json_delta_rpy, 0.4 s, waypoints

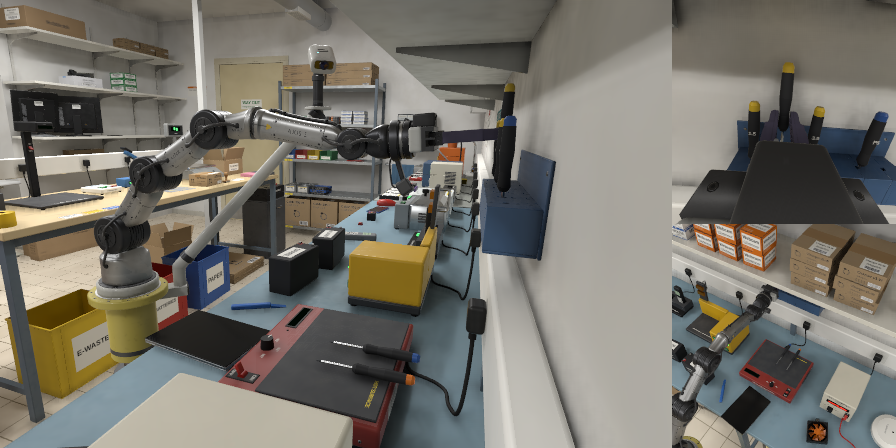R 571 567 406, 71 70 10, 70 -71 0, 16. Camera 1025 59 408, -87 43 -24, 44 90 2

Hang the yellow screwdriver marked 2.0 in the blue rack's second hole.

{"arm": {"position": {"x": -0.1, "y": -0.1, "z": -32.2}, "rotation": {"roll": -0.1, "pitch": 0.1, "yaw": 0.0}, "grip": 0.00}}
